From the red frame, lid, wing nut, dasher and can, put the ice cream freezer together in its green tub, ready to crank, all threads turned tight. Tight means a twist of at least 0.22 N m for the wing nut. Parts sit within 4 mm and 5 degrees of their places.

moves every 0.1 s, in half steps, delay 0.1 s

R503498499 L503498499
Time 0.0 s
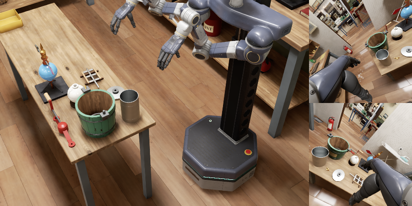C545 R456804699499600494416496447096t515488623i521606624m504606625r487607622l472604602e501810765 L514803629500600500579500561096t515512623i521394624m504394625r487393622l472396602e559818670

B503499499
B512497495
B525494491
B536491487
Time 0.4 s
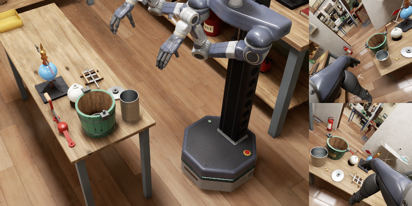C545 R454804700499600494415496448096t515488623i521606624m504606625r487607622l472604602e499810764 L511802629500600500580500560096t515512623i521394624m504394625r487393622l472396602e557818669

B544488484
B549487482
B551487481
B549487482
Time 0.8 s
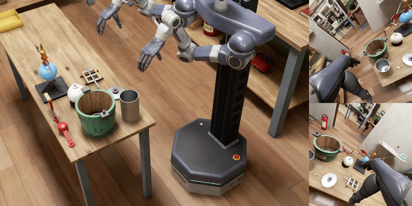C545 R434805699499600494412496452096t515488623i521606624m504606625r487607622l472604602e486810762 L487803625501600500583499556096t515512623i521394624m504394625r487393622l472396602e539818664

B545488483
L508498501 B538490486
B528493489
B517496494
